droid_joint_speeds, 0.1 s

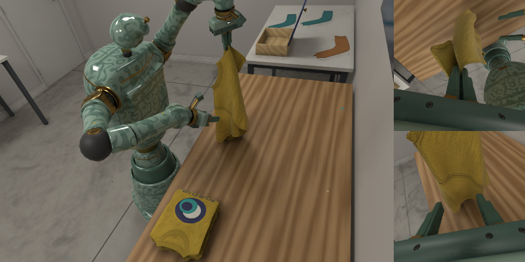R joints 120 50 -116 126 -89 23 -8, 449 -44 262, 25 78 -57, 96 -29 2, 61. L joints 152 2 -128 54 -87 139 119, 489 96 504, -4 14 -99, -72 -69 -7, 2. Torso joints 306. Base. Camera 823 -807 947, -38 64 -66, 91 40 -13

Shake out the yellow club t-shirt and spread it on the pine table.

[0.01, -0.01, -0.04, 0.13, -1.02, -0.04, 1.10, 0.45, -0.07, 0.07, 0.12, 0.02, 0.04, -0.24, 0.57, 1.00, 0.000, 0.000, 0.000, 0.00]
